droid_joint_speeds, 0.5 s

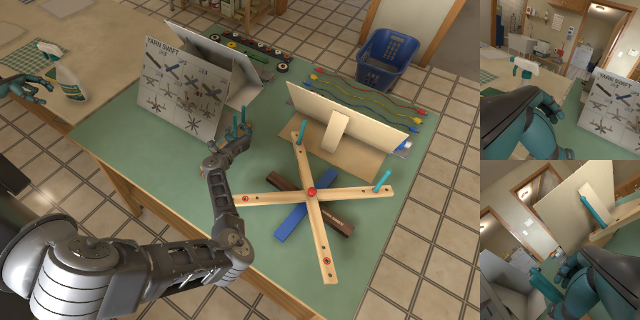R joints 38 29 -68 74 134 41 7, 702 -137 898, 75 61 -24, 63 -78 1, 32, tips 15 23 124, 23 70 126, 6 70 125, -10 40 66. L joints -28 30 45 120 76 -60 27, 416 462 1031, 38 -67 -64, -87 -49 0, 50, tips 15 -14 124, 24 -80 126, 7 -80 125, -10 -40 66. Torso joints 574. Base. Camera 60 -511 1751, 50 28 -82, 48 -87 0

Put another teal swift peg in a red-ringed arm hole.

[0.04, -0.11, 0.01, -0.16, -0.04, -0.04, 0.03, 0.89, 0.000, 0.018, -0.001, 0.000, -0.018, -0.001, 0.000, -0.018, 0.000, 0.000, 0.000, 0.000, 0.00, 0.00, 0.00, 0.00, 0.00, 0.00, 0.00, 0.48, 0.000, 0.000, 0.000, 0.000, 0.000, 0.000, 0.000, 0.000, 0.000, 0.000, 0.000, 0.000, 0.000, 0.000, 0.000, 0.000]
